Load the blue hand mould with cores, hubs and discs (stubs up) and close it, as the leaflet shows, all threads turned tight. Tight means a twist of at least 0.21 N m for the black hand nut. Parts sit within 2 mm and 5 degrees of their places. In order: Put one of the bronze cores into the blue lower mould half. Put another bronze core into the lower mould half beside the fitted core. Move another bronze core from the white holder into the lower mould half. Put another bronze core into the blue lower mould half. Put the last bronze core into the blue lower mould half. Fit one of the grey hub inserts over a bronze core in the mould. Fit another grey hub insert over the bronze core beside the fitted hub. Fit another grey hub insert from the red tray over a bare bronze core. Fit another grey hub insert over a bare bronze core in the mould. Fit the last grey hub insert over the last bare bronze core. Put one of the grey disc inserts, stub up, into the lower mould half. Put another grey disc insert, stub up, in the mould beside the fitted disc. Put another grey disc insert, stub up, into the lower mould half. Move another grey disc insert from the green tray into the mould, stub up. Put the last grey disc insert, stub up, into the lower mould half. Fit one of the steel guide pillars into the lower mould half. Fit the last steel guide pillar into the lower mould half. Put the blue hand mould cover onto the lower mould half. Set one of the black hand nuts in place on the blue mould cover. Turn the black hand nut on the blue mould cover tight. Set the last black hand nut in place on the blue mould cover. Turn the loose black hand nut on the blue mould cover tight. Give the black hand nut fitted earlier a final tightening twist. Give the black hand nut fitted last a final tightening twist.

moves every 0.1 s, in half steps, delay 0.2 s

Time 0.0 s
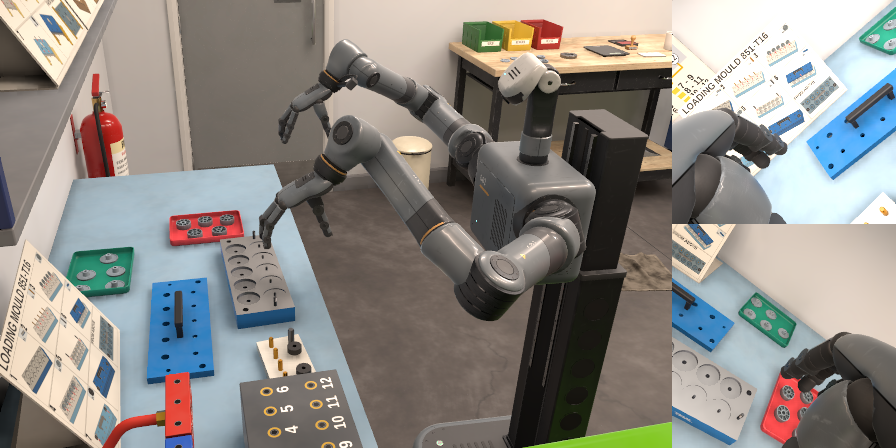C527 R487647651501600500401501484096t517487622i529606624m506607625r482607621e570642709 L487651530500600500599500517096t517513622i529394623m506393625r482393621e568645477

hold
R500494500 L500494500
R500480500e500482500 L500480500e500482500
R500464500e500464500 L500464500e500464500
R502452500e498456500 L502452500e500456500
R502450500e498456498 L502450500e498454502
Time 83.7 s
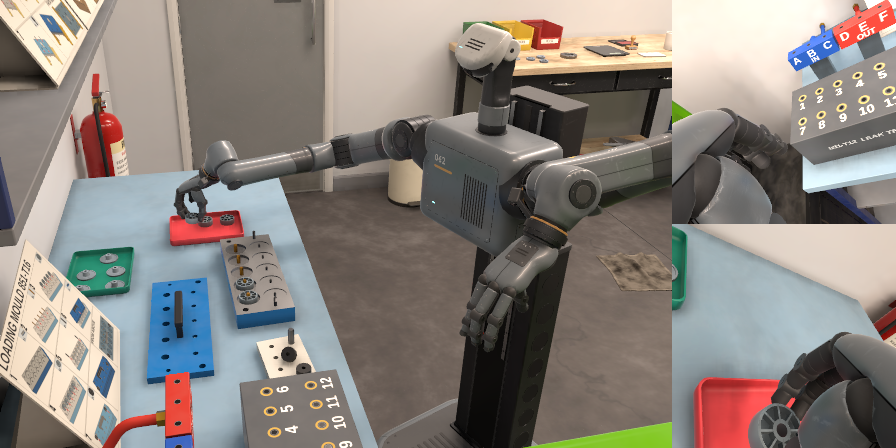C527 R405714669500600501409500541037t517519624i526573624m506572624r487540560e513670690 L569649459500600500579500562096t517513622i529394623m506393625r482393621e668599516

R547482407501476498500r500501498
R551488407500474500500e505498504
R557496409500474500500
R559498412500476500500r500502499
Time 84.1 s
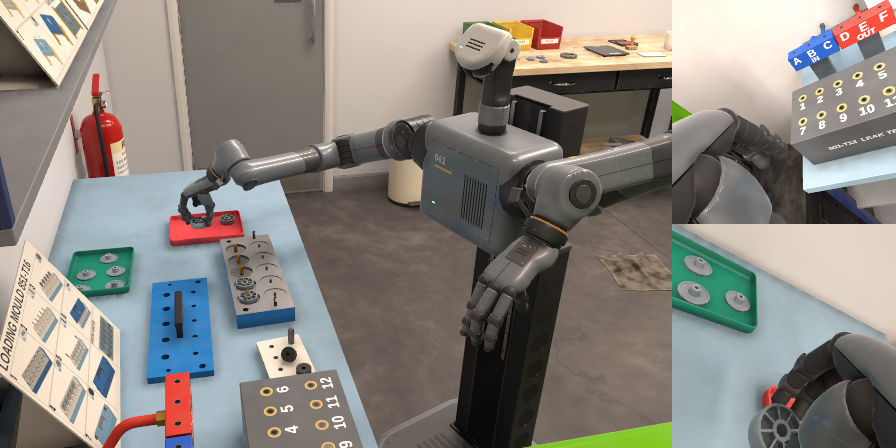C527 R414707649499600502403499525037t517519624i526573624m506572624r487541558e514671691 L569648459500600500579500562096t517513622i529394623m506393625r482393621e668599516

R565500415501476498500
R568500418501474498500
R571502422500472500500
R573504427500472500500e506502502
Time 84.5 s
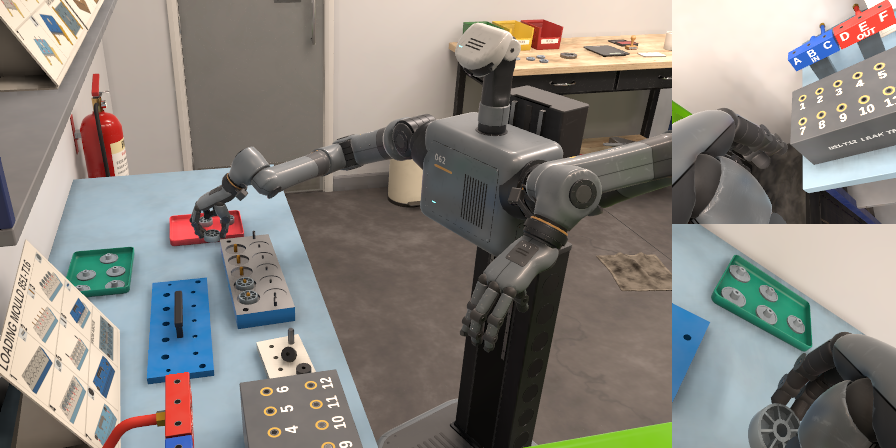C527 R428706629499600502400498506037t517519624i526573624m506572624r486543556e516672691 L569649459500600500579500562096t517513622i529394623m506393625r482393621e668599516

R566508437500476500500e504500502
R554514449498480499500
R530522470499488497500
R512526488
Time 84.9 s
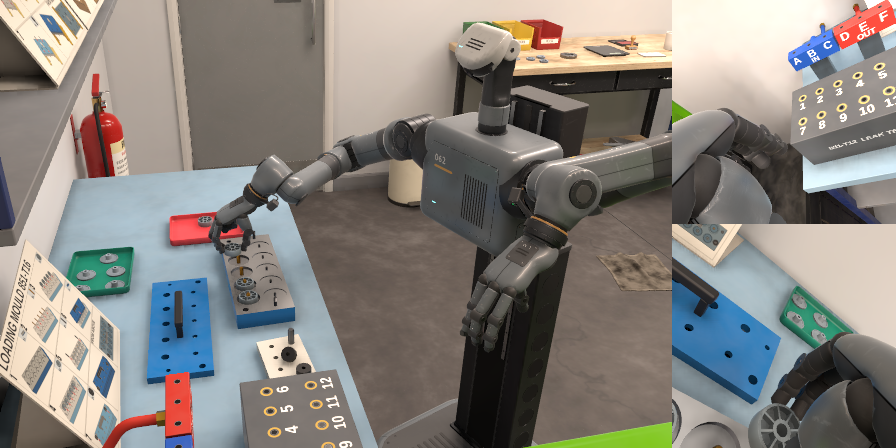C527 R443707613498600503401498486037t517519624i526573624m506572624r486543556e517673691 L569648459500600500579500562096t517513622i529394623m506393625r482393621e668599516

R502516496
R500506500
hold
hold
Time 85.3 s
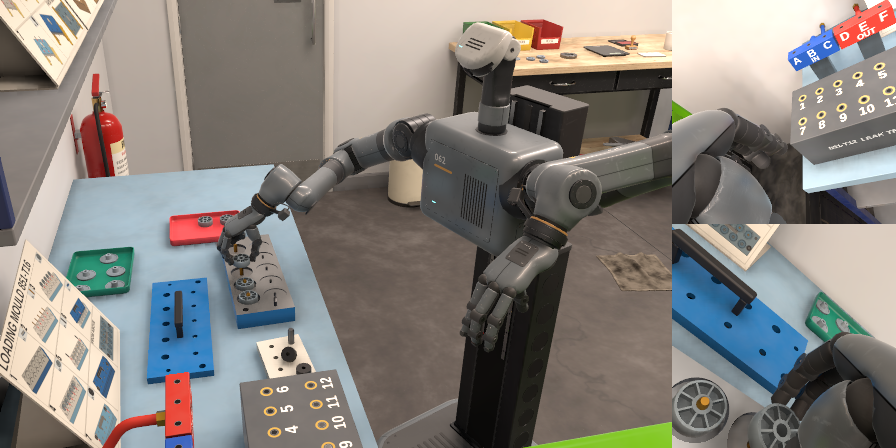C527 R447711609498600502402499480037t517519624i526573624m506572624r486543556e518675691 L569649459500600500579500562096t517513622i529394623m506393625r482393621e668599516

hold
R500502500
R500504500501500503500
R500506500
R500506500502500501500
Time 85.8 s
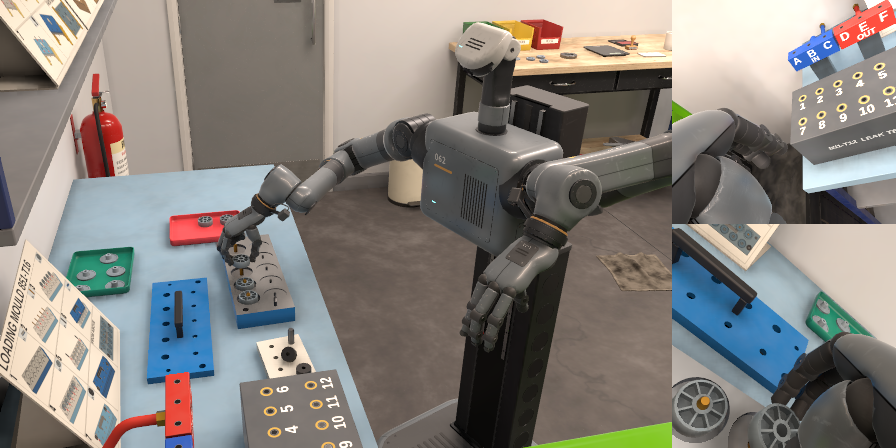C527 R447712609498600502402499481037t517519624i526573624m506572624r486543556e518675691 L569649459500600500579500562096t517513622i529394623m506393625r482393621e668599516

R500508500
R500510500t500511498
R500510500
R500510500
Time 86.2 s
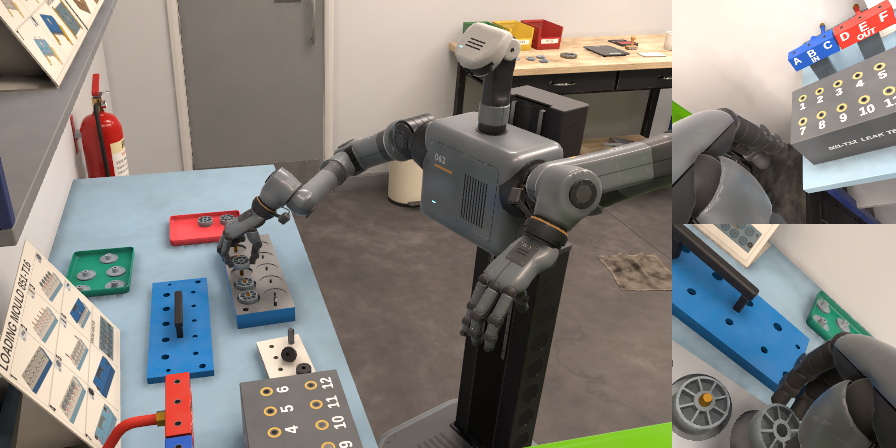C527 R447713609497600503402498480037t517519624i526573624m506572624r486543556e518675690 L569649459500600500579500562096t517513622i529394623m506393625r482393621e668599516

R500510500
R500510500
R500510500
R500510500
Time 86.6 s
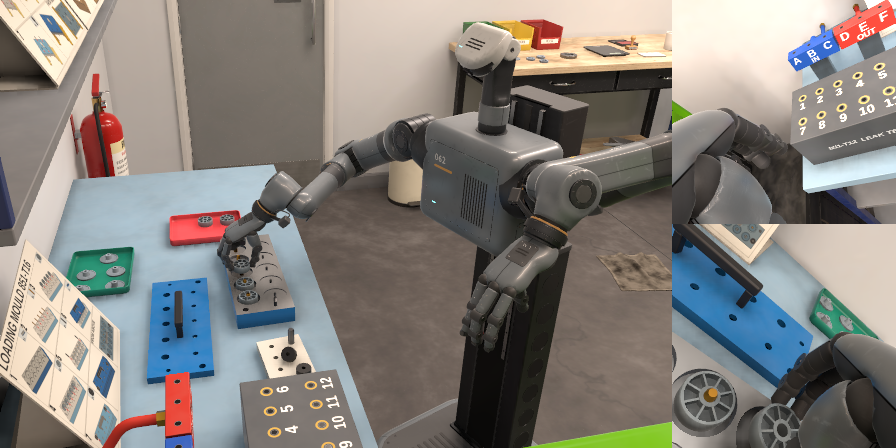C527 R447716609498600503402498480037t516520624i526573625m506572625r486543556e518676690 L569648459500600500579500562096t517513622i529394623m506393625r482393621e668599516

R500510500
R502508501
R502504501
hold
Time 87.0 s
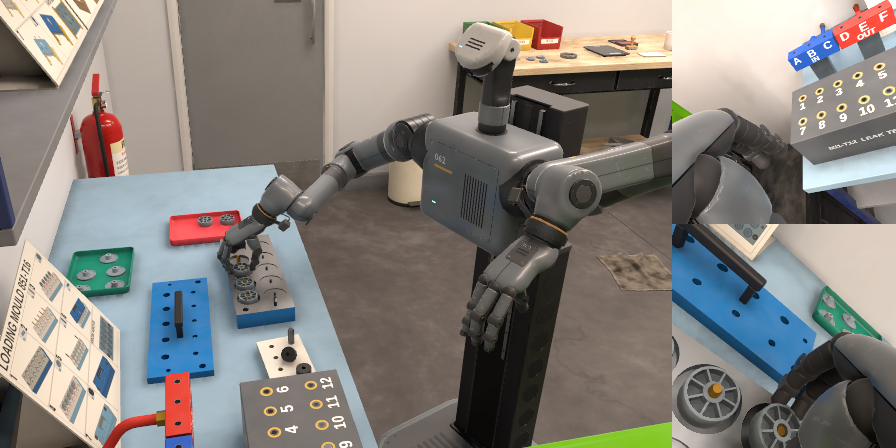C527 R447718609498600503402498481037t516520624i526573625m506572625r486543556e519677690 L569649459500600500579500562096t517513622i529394623m506393625r482393621e668599516

R500502500
hold
Rt501508499i500496500m500496499
Rt500503500i500499500m500499500
R500500500t500499500i500501500m500501500
Rm500501500
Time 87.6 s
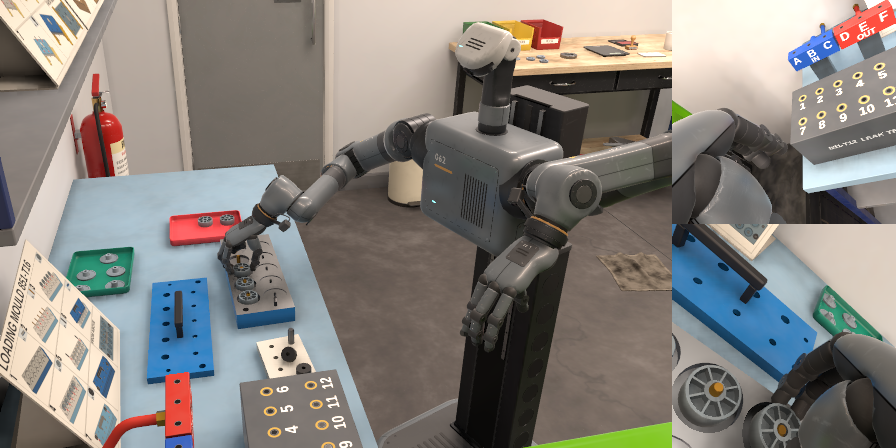C527 R447718609498600503402498480037t516520623i526573625m506573625r486543556e519677690 L569649459500600500579500562096t517513622i529394623m506393625r482393621e668599516

R500498500t500498500i500502500m500502500
R500490500t500497500i500502500m500502500
R500482500t500494500i501506500m500506500r500499502
R500476500t501493500i501507500m500508500r500499505
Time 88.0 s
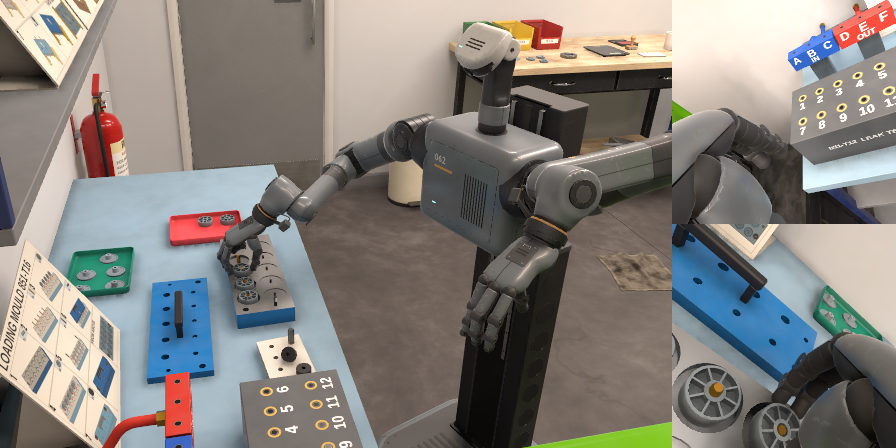C527 R447718609498600503402498480040t516518624i526575625m506575625r486543556e519677690 L569649459500600500579500562096t517513622i529394623m506393625r482393621e668599516

R499470502r500499505
R497462512500498500500r500499505
R495462526500492500500r500499505
R488476554500480500500r500499505
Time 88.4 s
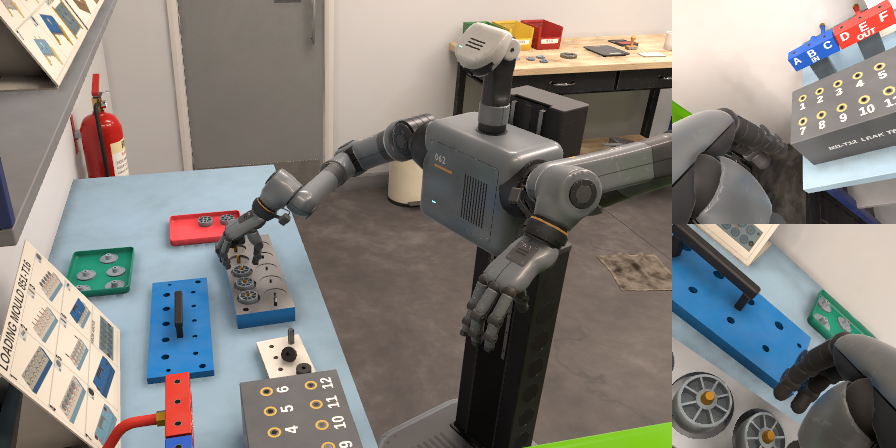C527 R447713609497600503402498481054t517512624i527582625m506582625r487542560e518676690 L569649459500600500579500562096t517513622i529394623m506393625r482393621e668599516

R481490579500470500500
R479498593498464499500
R478500597499464497500
R475498598501464498500
